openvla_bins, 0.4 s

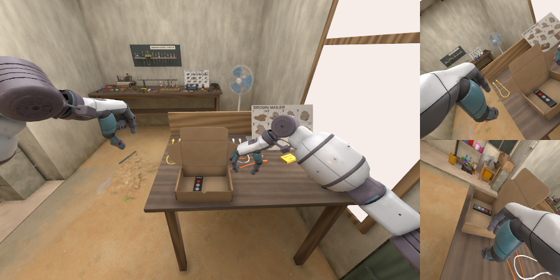R 156 131 673, 0 85 52, -95 -16 25, 50, tips 21 22 153, 30 92 154, 6 93 155. L -274 -13 498, 5 70 72, -16 71 -68, 31, tips 21 -23 153, 21 -93 155, 9 -54 93. Base. Head 0 31. Camera 1414, 0 -85 -52

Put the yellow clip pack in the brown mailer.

202 130 125 129 144 137 106 128 128 128 128 128 128 128 128 128 128 128 128 128 128 128 65 128 128 128 128 128 128 128 128 128 128 128 128 128 128
